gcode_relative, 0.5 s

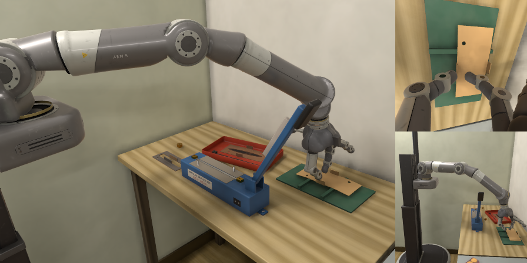R 760 -389 66, 23 -1 -97, 97 -8 23, 14, tips 0 -20 176, 30 125 157, 0 17 178, -30 124 157. Base. Camera -112 -789 593, 61 69 -38, 72 -68 -8

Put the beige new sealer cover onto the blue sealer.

G91 G1 X-1.8 Y0.4 Z-25.3 A-0.1 B0.5 C-0.5 S14.4
